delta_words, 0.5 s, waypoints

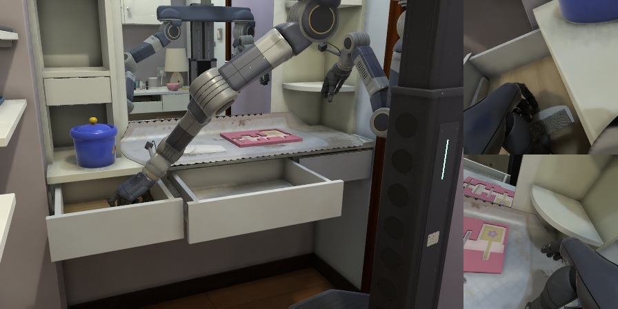R 357 199 1524, -22 98 2, 1 -1 100, 96, tips 15 -12 123, 21 106 124, 4 106 125, -13 107 122, -28 104 102. L -312 502 1156, -14 96 24, 85 0 52, 31, tips 15 -15 108, 16 -79 108, 6 -44 74, -9 -40 66, -21 -39 59. Base. Camera 1143, 0 27 96, 100 0 0

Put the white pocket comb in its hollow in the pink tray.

R right 0 tipaway 0 L down 4 away 4 tipaway 0 open 1t500500500i500500500m500500500l500500500 B500500500
